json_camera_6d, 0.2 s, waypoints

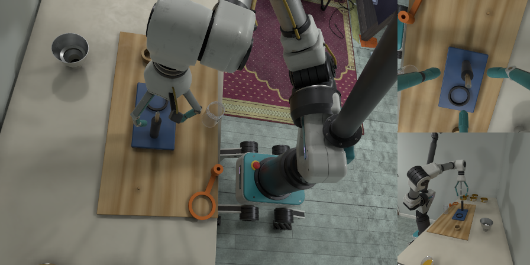R -86 -49 668, -20 31 93, -93 -37 -7, 81, tips 0 -47 200, 40 23 199, -40 23 200. Camera 817, 19 -31 -93
{"arm": {"position": [-0.086, -0.049, 0.668], "rotation": [-0.325, 0.873, -0.363, -0.925, -0.373, -0.069], "gripper": 0.081, "thumb": [0.000, -0.047, 0.200], "index": [0.040, 0.023, 0.199], "middle": [-0.040, 0.023, 0.200]}}

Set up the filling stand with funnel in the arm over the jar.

{"arm": {"position": [-0.037, -0.068, 0.666], "rotation": [-0.325, 0.874, -0.361, -0.926, -0.372, -0.068], "gripper": 0.082, "thumb": [0.000, -0.048, 0.200], "index": [0.041, 0.024, 0.199], "middle": [-0.041, 0.023, 0.200]}}
